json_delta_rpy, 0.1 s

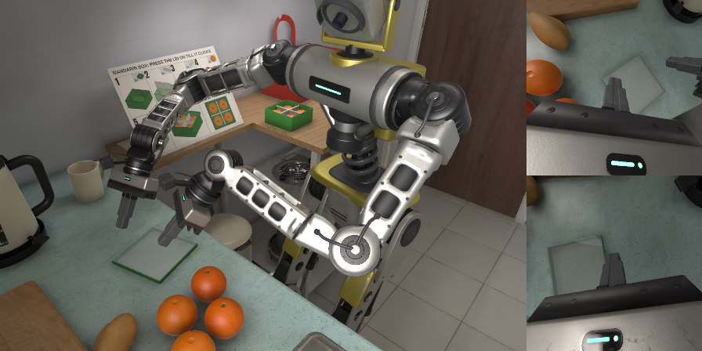R 529 -234 59, 52 25 -82, 42 -91 0, 0. L 493 -68 102, 58 -26 -78, -37 -93 4, 0. Base. Camera 717 550 632, -53 -68 -51, -79 61 0

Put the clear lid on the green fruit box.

{"right": {"grip": 0.01}, "left": {"position": {"x": -6.9, "y": 0.7, "z": -7.4}, "rotation": {"roll": 0.6, "pitch": 0.5, "yaw": 7.9}}}
